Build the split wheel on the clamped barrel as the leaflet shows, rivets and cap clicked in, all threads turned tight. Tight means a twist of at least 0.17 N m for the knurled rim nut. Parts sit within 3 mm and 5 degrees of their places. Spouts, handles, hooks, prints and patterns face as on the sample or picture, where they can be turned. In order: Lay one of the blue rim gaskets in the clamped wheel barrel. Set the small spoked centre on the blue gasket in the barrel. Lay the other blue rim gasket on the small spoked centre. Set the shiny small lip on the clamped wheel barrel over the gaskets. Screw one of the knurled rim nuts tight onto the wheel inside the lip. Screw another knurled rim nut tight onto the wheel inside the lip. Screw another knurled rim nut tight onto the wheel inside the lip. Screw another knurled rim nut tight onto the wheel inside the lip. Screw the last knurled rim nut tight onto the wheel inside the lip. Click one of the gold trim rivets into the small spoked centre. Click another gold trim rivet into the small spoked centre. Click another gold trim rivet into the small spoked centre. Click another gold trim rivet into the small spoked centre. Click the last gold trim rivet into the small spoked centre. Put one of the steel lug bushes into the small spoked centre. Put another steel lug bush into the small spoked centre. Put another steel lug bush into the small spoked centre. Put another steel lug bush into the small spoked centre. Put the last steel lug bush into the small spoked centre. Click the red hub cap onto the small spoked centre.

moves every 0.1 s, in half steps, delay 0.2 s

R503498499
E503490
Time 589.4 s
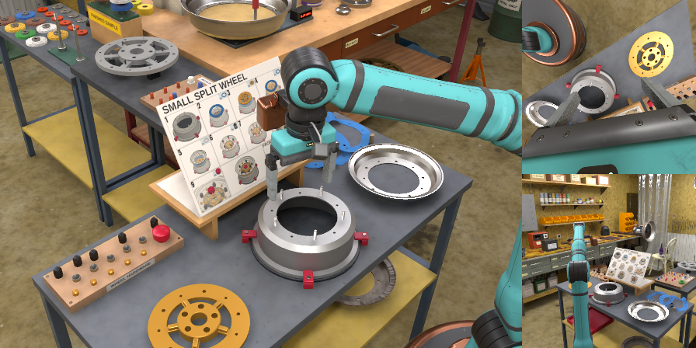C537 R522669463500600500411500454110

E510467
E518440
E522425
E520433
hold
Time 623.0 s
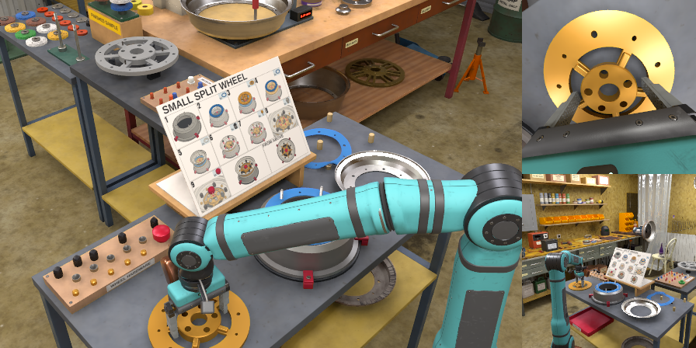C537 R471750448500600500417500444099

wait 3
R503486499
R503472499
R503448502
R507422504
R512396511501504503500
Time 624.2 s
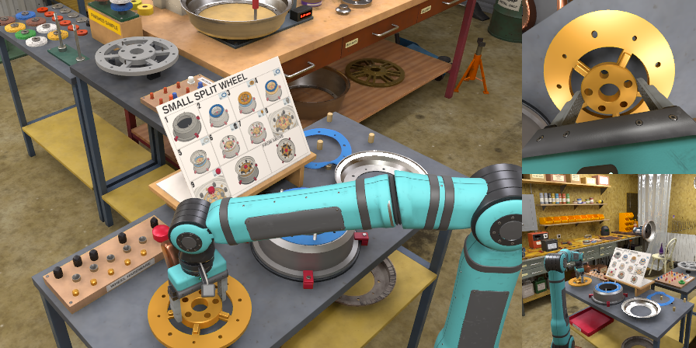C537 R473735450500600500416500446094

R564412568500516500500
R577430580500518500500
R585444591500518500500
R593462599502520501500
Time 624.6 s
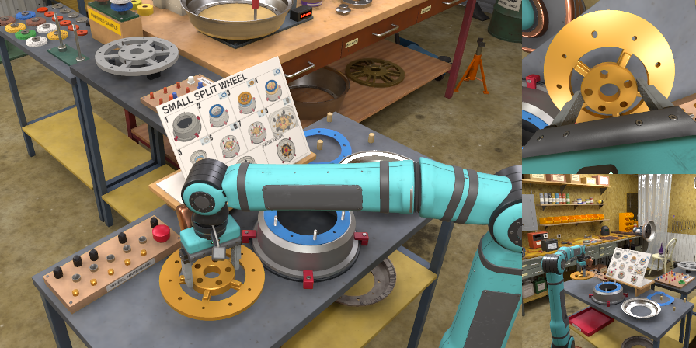C537 R481719459500600500411500454094

R599474604502520501500
R604484607502520501500
R605488607500520500500
R603492609500520500500
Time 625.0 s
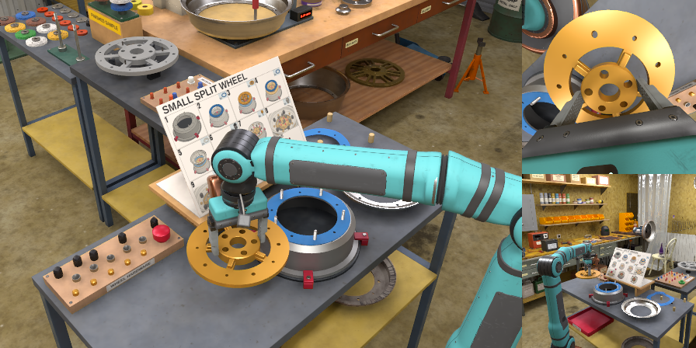C537 R496714475500600500407500464094

R602490609500520500500
R602492609503520499500
R603492608502520499500
R596494601502518499500
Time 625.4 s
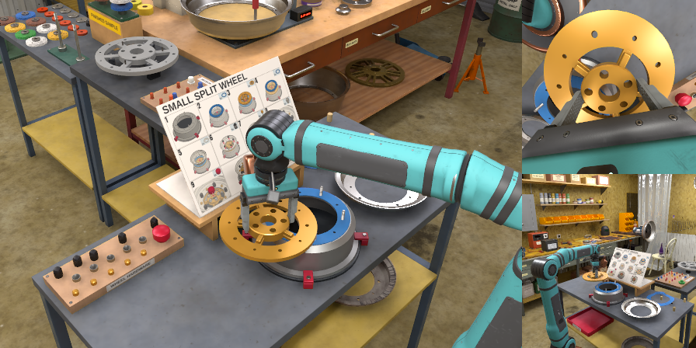C537 R510714490500600499404499473094

R586498591502514500500
R567502572
R552508552
R533512532500502500500
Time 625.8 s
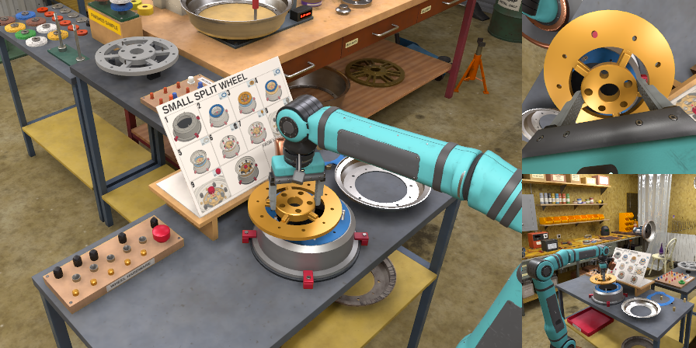C537 R527715508500600500401500483094

R521514520
R511508510
hold
hold
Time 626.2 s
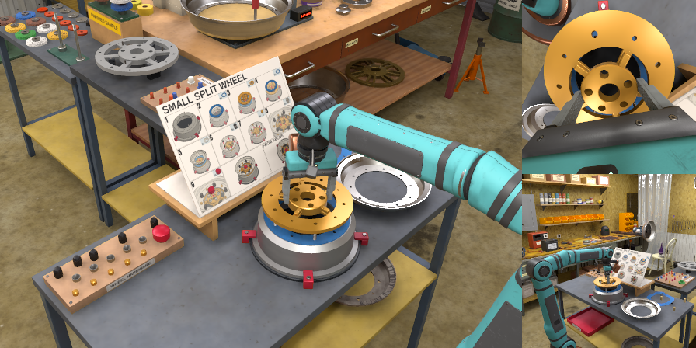C537 R532718514500600499401499485094

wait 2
R502494498
R502496498
R502498498
R502498500
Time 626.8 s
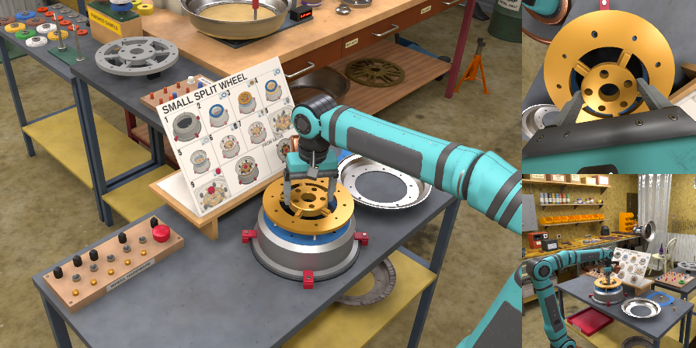C537 R532719515500600499401500485094

R502500500
R502502500
R502504498
R500506498
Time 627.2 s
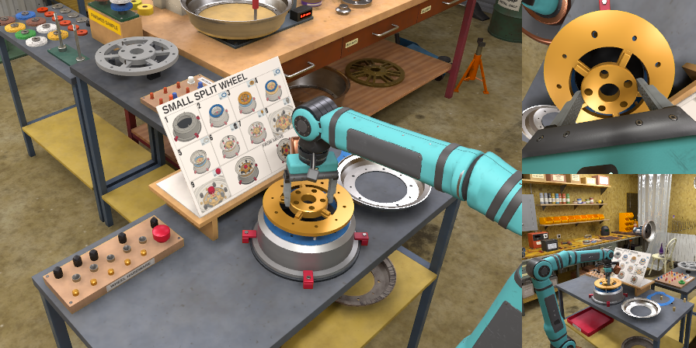C537 R532720515500600499401500485094

R502488498500500500500
R502480498
hold
hold
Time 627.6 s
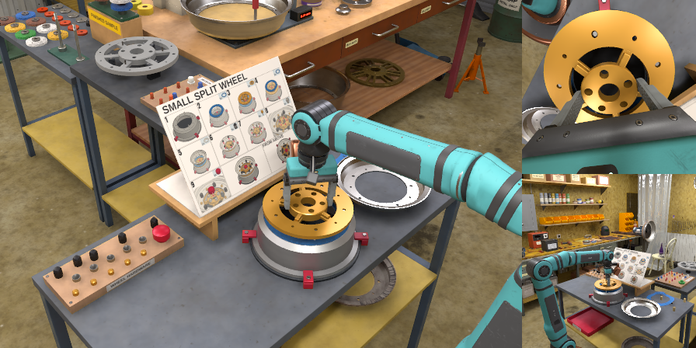C537 R532722515500600499401500485094

hold
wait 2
R500494498
R500496498
R500498498
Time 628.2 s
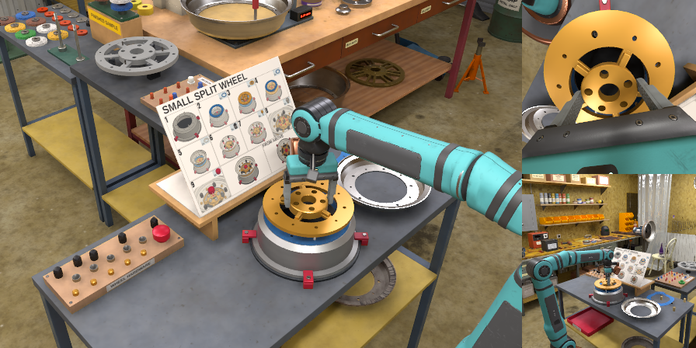C537 R532721515500600499401500485094

R502498498
R502498498
R502498498
R502498500
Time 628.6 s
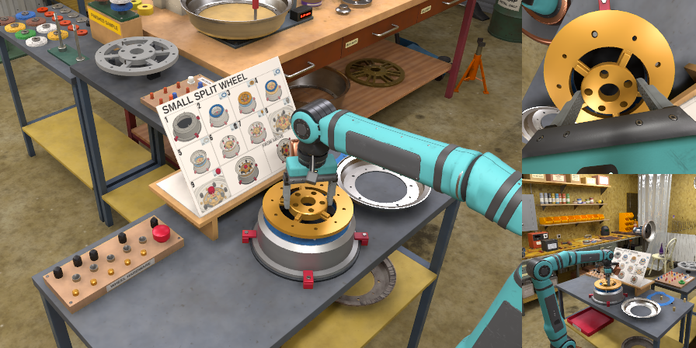C537 R532722514500600499401500485094

R502498500
R502498500
R502498498
R502498498
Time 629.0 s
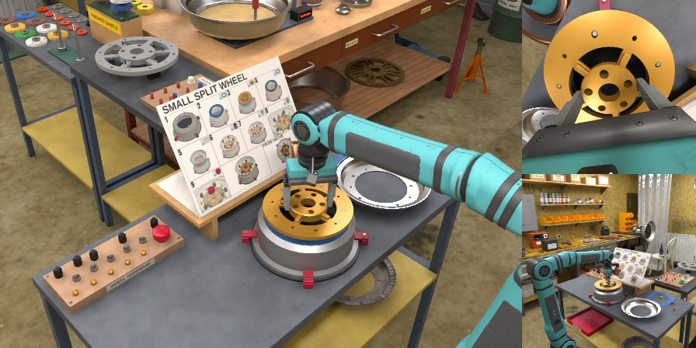C537 R532723515500600499401500485094

R502498498
R502498498
R500498498
R500498498
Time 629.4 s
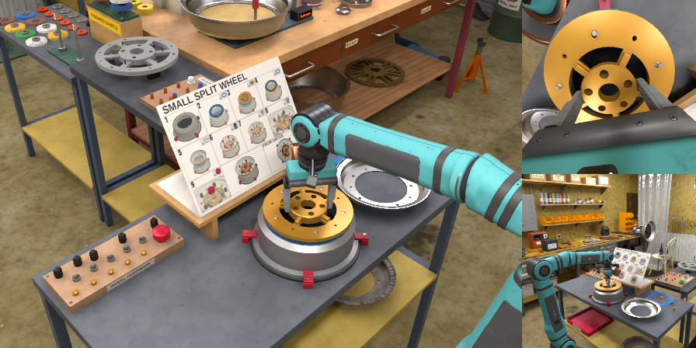C537 R532725515500600499401500485094

R500498498
R502498498
R502498498
R502498500
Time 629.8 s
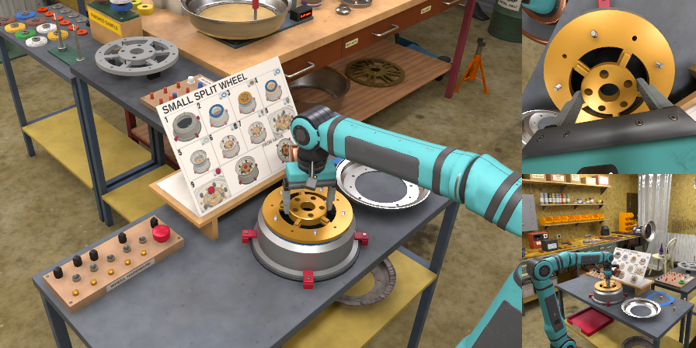C537 R532726514500600499401500485094

R502498500
R502498500
R502498498
R502500498
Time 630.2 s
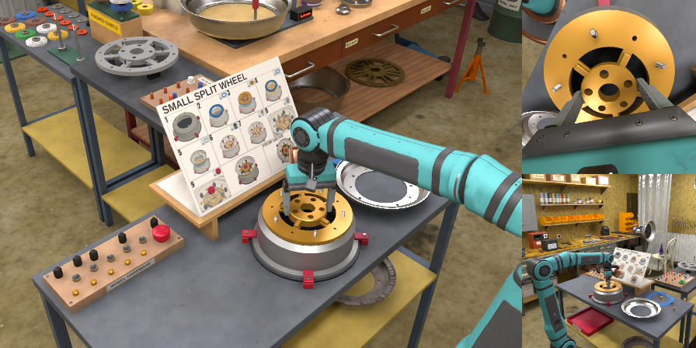C537 R532727515500600500401500485094

R502498498
hold
R500496498
hold
R502494500
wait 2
R504496499
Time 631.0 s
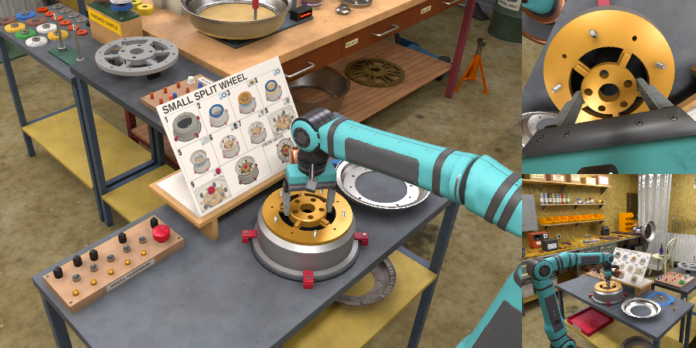C537 R532727515500600499401499485094

hold
R505494497
hold
R503494496
hold
R500494498
R498496498
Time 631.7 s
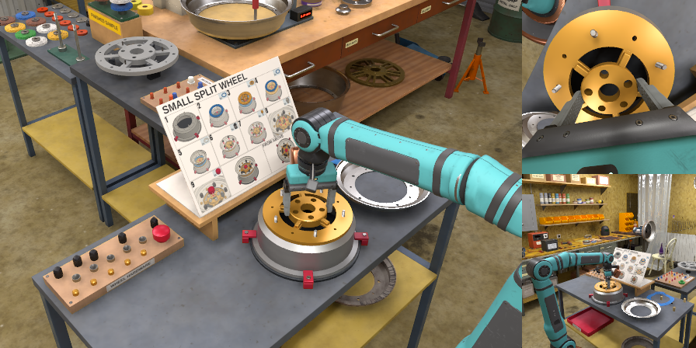C537 R532727514499600499401499485094

R498494500
R500494502
hold
R500496502
R502496502
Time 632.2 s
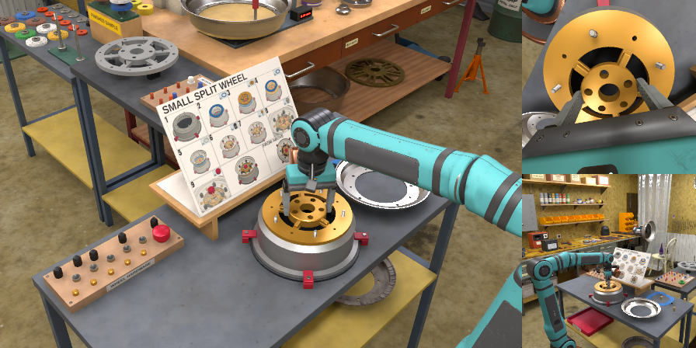C537 R532727515499600499401499485094

R501494504
R504494503
R503494505
R505496505502500498500
R506496503
R508494503
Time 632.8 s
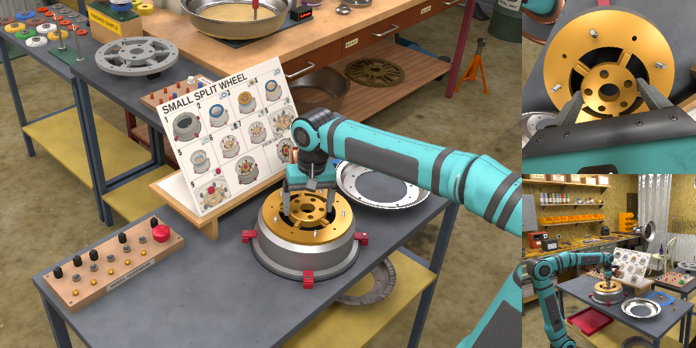C537 R532727515499600499401499485094

R506494501
R507494497
R505494495502502498500
R501494492
hold
R499494492
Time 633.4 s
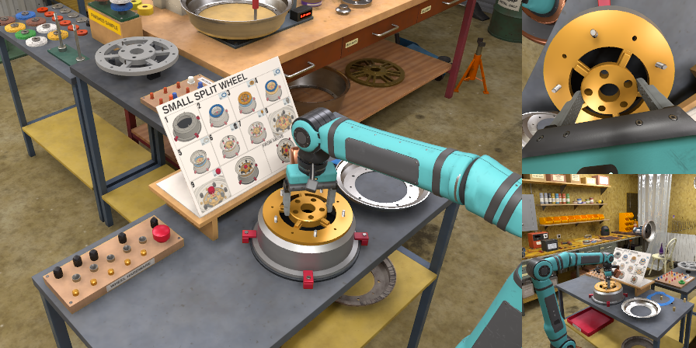C537 R533727514499600500401499485094

R499494494500498498500
R499496496500496498500
R499494496500494498500
R501496494
R503494492
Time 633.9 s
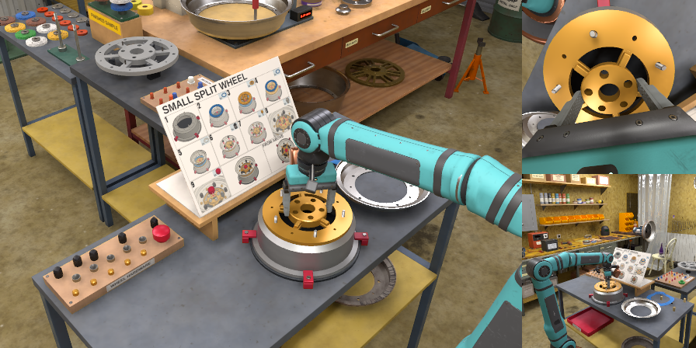C537 R532727514500600500401500485094

R502494490
hold
R500496490
R499496496498498500500
R498494498500502502500
R498494500500506502500
R498492502500512502500
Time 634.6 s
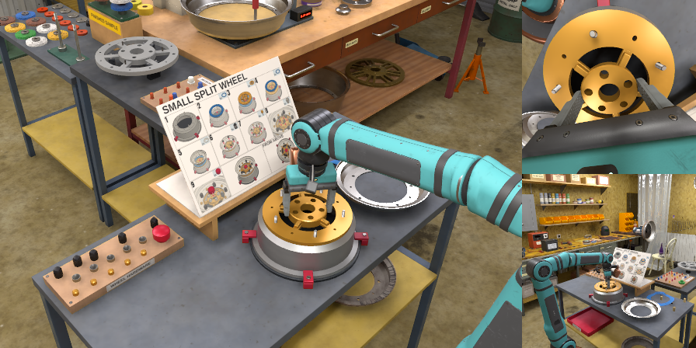C537 R532727514499600501401499485094

R499488504500514502500
R499488504500510502500
R501490504500500502500
R501492504500494502500
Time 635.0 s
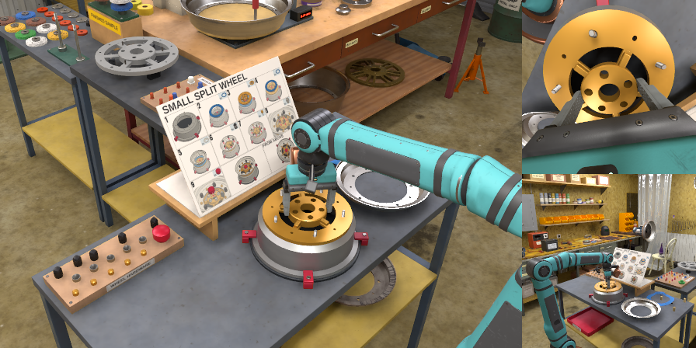C537 R532727514499600501401499486094

R503496505502492502500
hold
R502496500
R502496500500498502500
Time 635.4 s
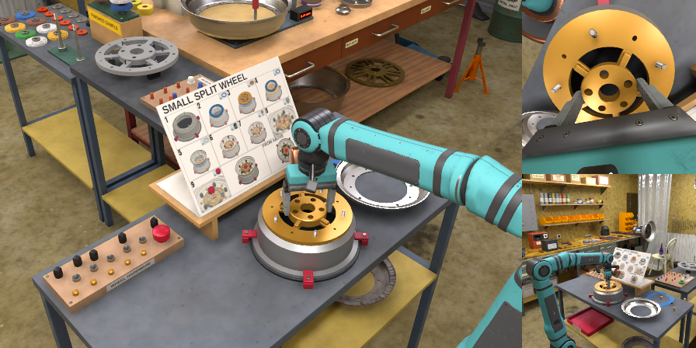C537 R532727515499600501401499485094

R502494500500500500500
R502494498500504498500
R502494498498508498500
hold
R502492498499508496500
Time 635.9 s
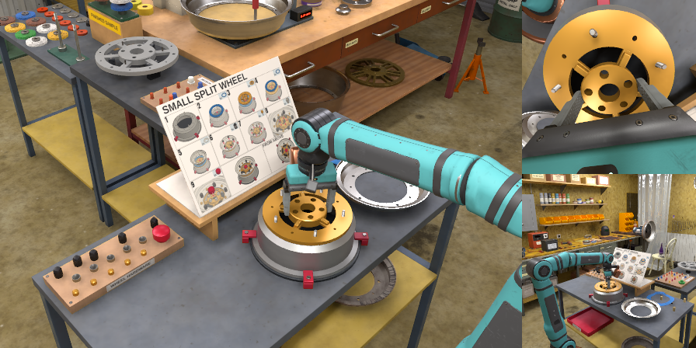C537 R532727515499600500401499485094

R502490498
R500488498
hold
R498492500
R496494499
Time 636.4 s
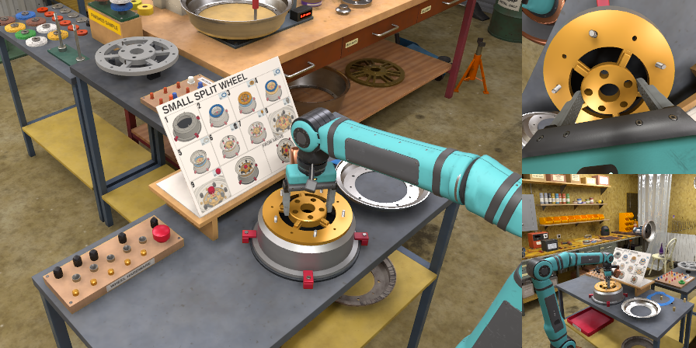C537 R532727514500600500401500486094

R496496499
R494496499
R492496499
R492494499500506498500
R494496499
R498496498500506498500
R505496497
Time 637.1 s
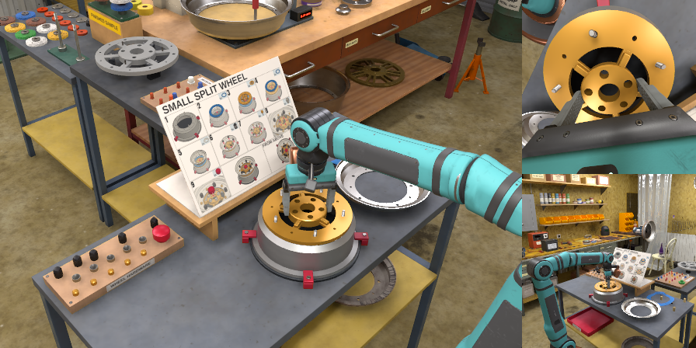C537 R532727515500600500401500485094

R509496495
R513494496
R507494497
R502494498
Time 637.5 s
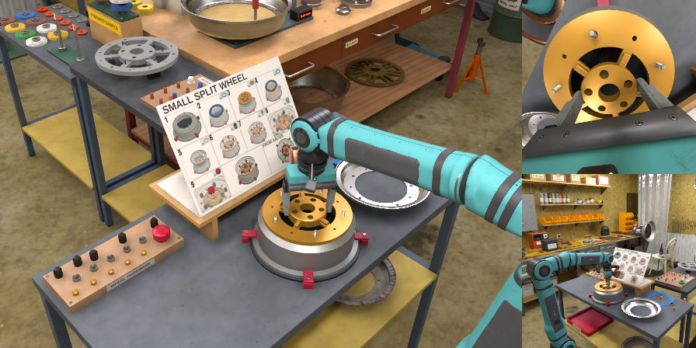C537 R532727514499600500401499486094

R498494498
R500496498
hold
hold
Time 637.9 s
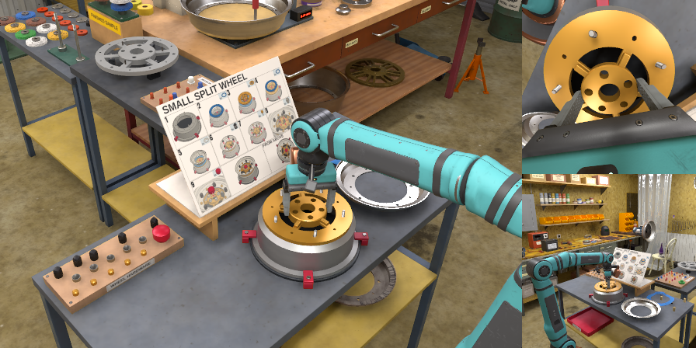C537 R532727514500600500401500486094

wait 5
R502494500
hold
hold
hold
R500496500
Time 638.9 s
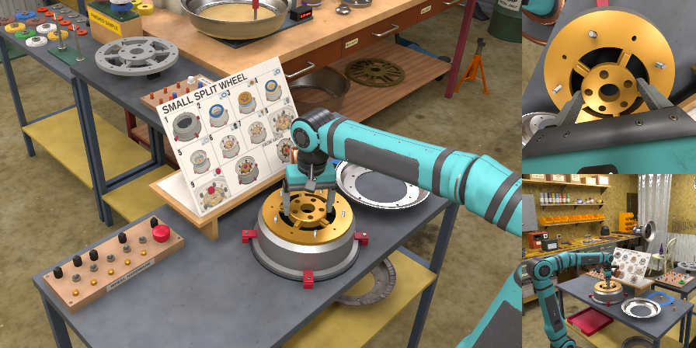C537 R532727514500600500401500487094

R500494502
R499496504
R499494506
hold
R501496506
hold
R501494504
R504494501
R505494497
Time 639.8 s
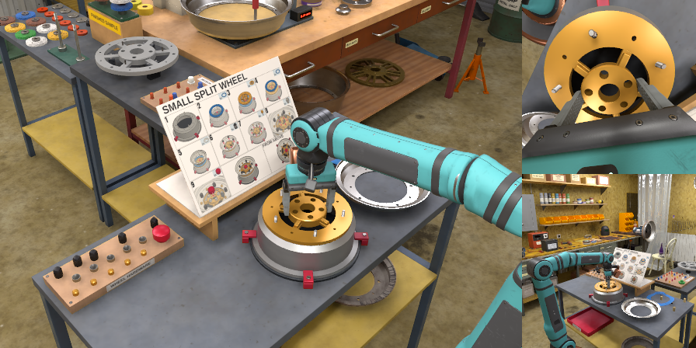C537 R532727515500600499401500486094

R507494493
R508494489
R508494489
R506494489
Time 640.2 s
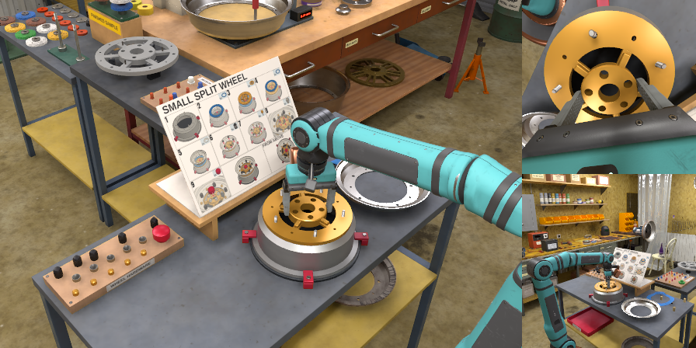C537 R532727514500600499401500487094

R505494491
R503492494
R500490498
R498488502
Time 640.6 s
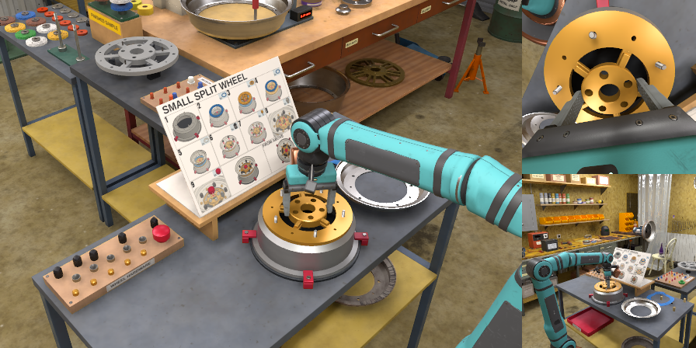C537 R532727514500600500401500487094

R495488505
R495492507
hold
R498496504
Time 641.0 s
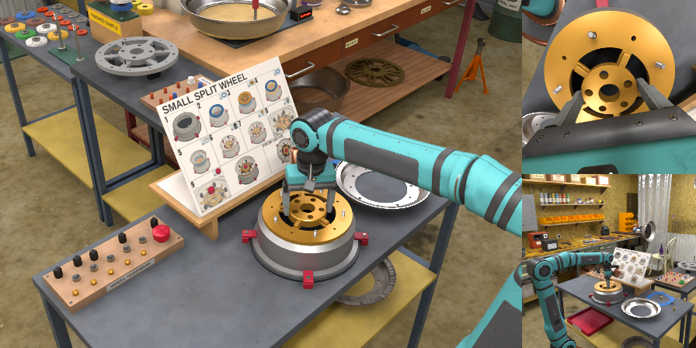C537 R532727514501600500401501487094

R499496504
R502492500
R504488499
R507486495
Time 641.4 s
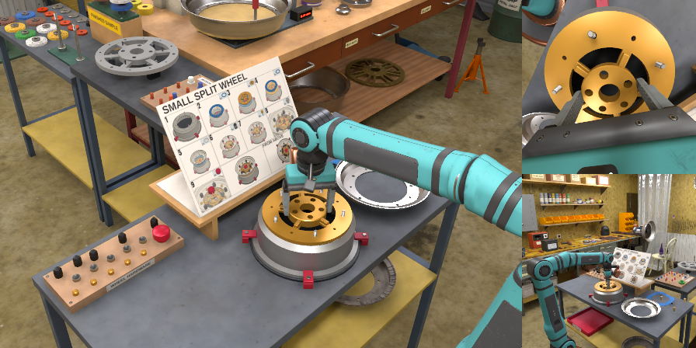C537 R532727514500600499401500487094

R507490491
R507492491
R507494493
R507496493
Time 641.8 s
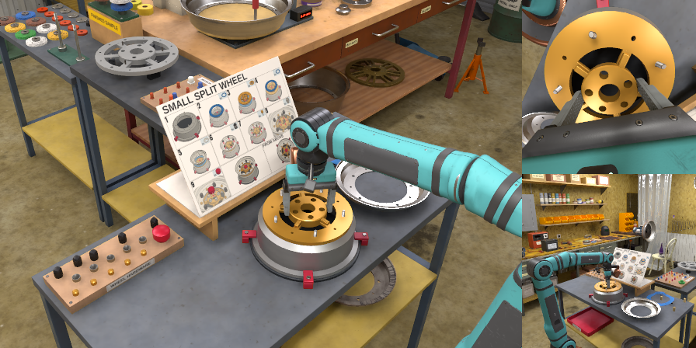C537 R532727514501600500401501487094

R507496495
R504494497
R502492500
R498490502
R495490505
R495492505
R495494505
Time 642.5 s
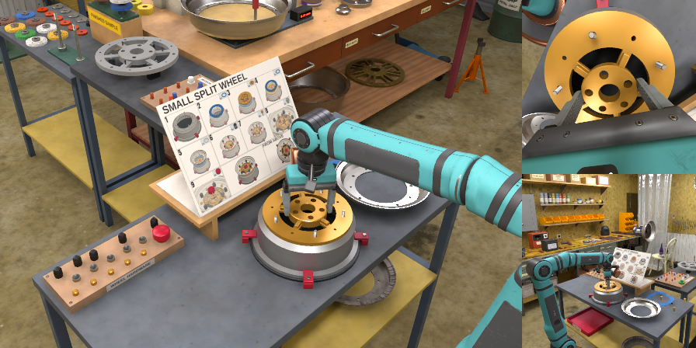C537 R532727514500600500401500488094

R498496504
R500496502
R500494500
R504490497
R507488495
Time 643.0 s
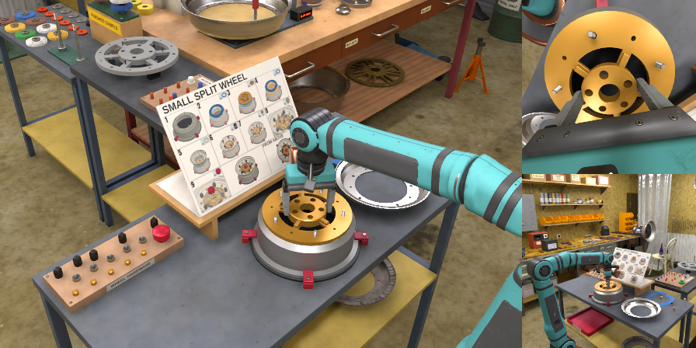C537 R532727514500600499401500487094

R507488493
R507492491
R507494493
R507496493
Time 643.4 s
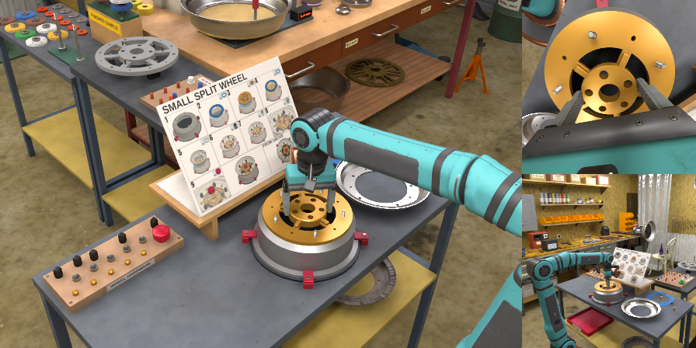C537 R532727514501600500401501487094

R507496495
R504494497
R502492500
R500488502
R497490506
R495492507
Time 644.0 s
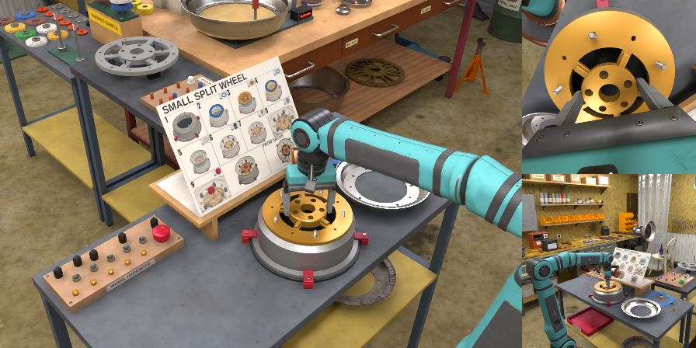C537 R532727514500600500401500487094

R495496505
hold
R498496502
R500494500
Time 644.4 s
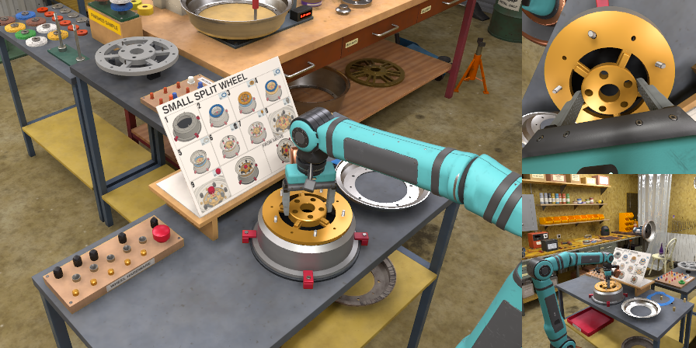C537 R532727514501600499401501487094

R502490498
R507488495
R509488493
R509492491
R509494491
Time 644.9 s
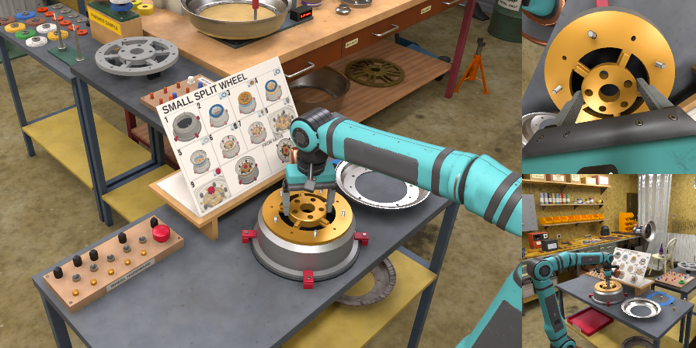C537 R532727514501600499401501488094

R507496493
hold
R504494497
R502492498
R500490502
R497490506
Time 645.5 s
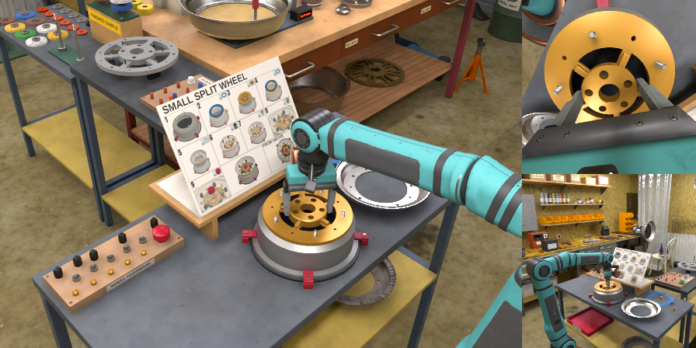C537 R533727514500600500401500487094

R495494507
R495496507
hold
R498496504
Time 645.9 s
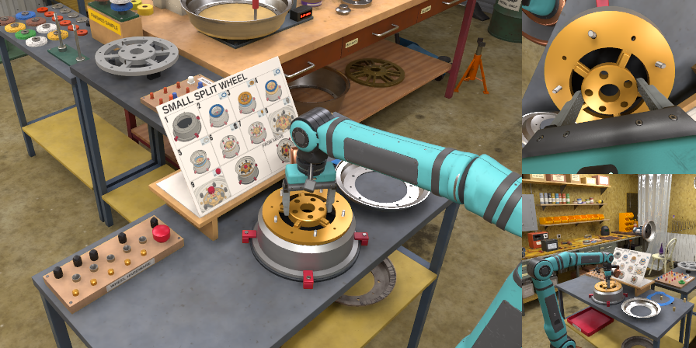C537 R532727514501600499401501487094

R500492502
R502490498
R505488495
R507490491
R509492489
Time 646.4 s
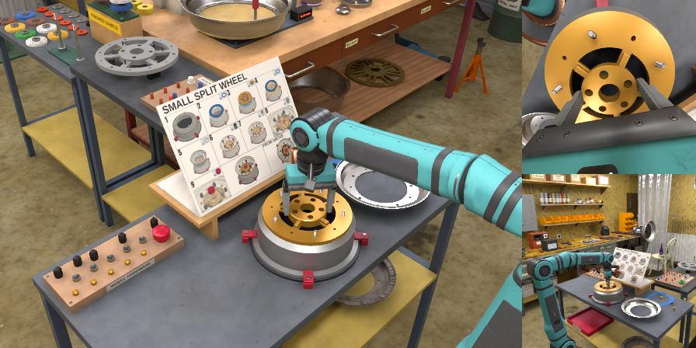C537 R532727514501600499401500487094

R509494489
hold
hold
R502490498500500500500
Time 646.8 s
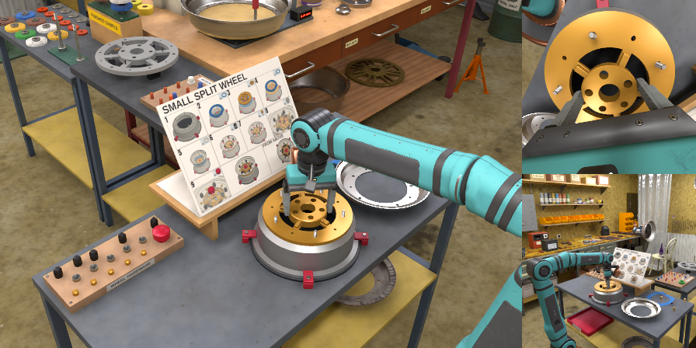C537 R532727514500600500401500487094

hold
hold
hold
R502490498500500500500
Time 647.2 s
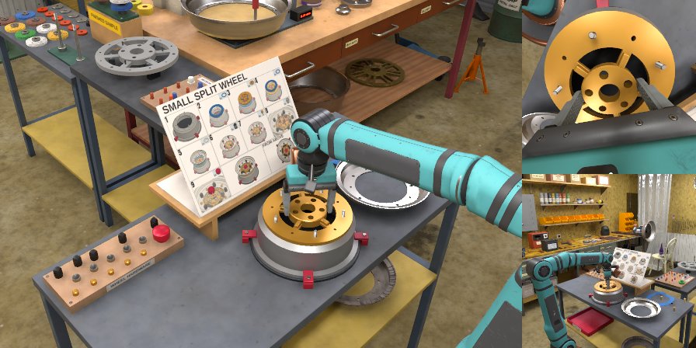C537 R532727514500600500401500487094

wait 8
R502498498500500500510
hold
hold
R500500500
R502494500
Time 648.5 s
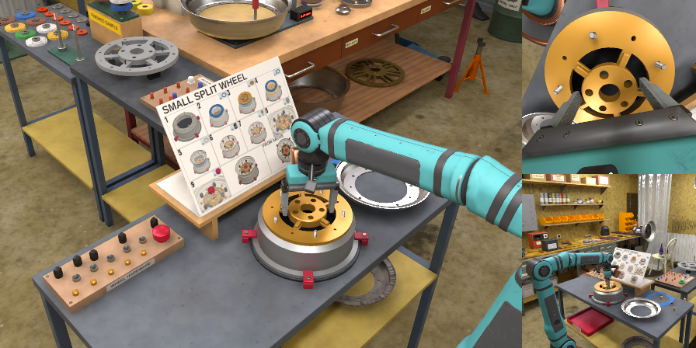C537 R533727514500600500401500488104

R506476497498500498500
R512452500
R520430515498498498500
R529418540500494500493
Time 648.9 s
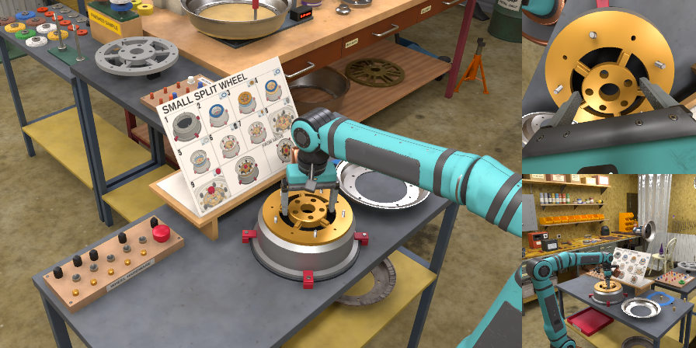C537 R533726514501600500401501488104

R546426568500488500500
R558442595500482500491
R569466616500478500500
R574482633500474500492
